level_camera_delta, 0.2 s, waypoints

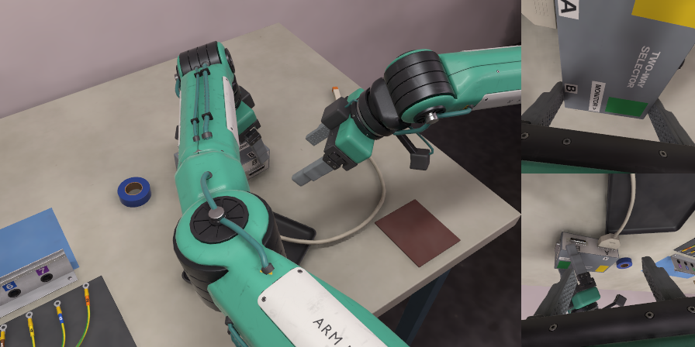R 76 550 541, -59 79 18, -29 0 -96, 81. L -28 659 692, 27 94 21, -62 0 78, 100. Camera 711, 0 74 68, 100 0 0

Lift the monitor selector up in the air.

R500500500 L500499500500500500490
